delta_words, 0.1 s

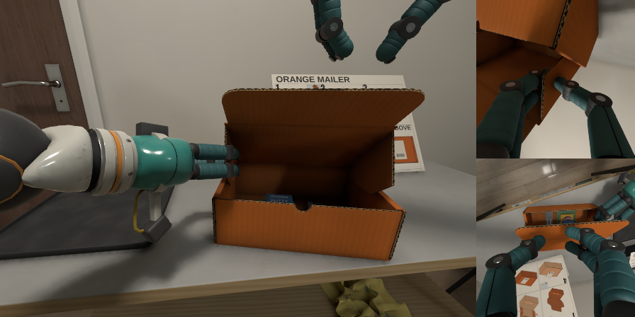R 122 -42 225, -7 99 8, -99 -8 12, 26, tips 0 -23 146, 12 21 147, -12 21 147. L -21 110 298, 62 28 73, -78 26 57, 0, tips 0 6 144, 12 -8 147, -12 -9 147. Base. Head 10 19. Camera 227, 0 32 95, 100 0 0

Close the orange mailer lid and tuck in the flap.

R left 26 down 4 away 4 cw 1 open 1t500500500i500500500m500500500 L right 1 down 5 away 1 tipnear 1t500486494i500525484m500519490
